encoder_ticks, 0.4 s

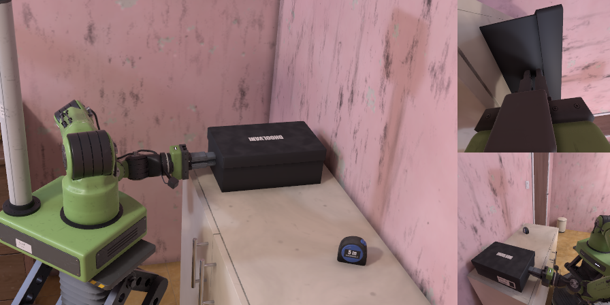R joints -52 95 -30 104 60 0 17, 497 -47 843, 71 -71 4, -2 3 100, 12. Torso joints 178. Camera -987 -923 1799, 77 42 -48, 51 -86 5
1456,3134,1702,3232,2732,2051,2246,12,178

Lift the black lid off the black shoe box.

1462,3136,1698,3227,2730,2047,2242,34,178
